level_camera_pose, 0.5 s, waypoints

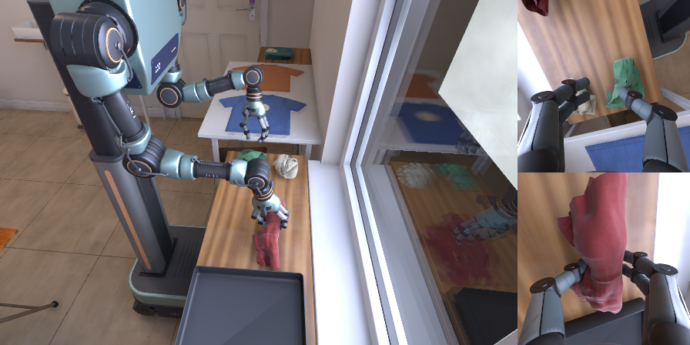R 54 782 629, 22 97 3, 96 -21 -20, 44, tips 0 -32 146, 12 30 147, -12 30 147. L -9 665 968, 2 97 -24, -87 13 47, 40, tips 0 29 145, 12 -28 146, -12 -28 147. Base. Camera 846, 1 66 75, 100 -1 0
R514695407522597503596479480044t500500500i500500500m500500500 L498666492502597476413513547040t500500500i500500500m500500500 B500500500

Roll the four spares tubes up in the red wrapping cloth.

R521693406537593502592464487030t500511498i500491499m500491498
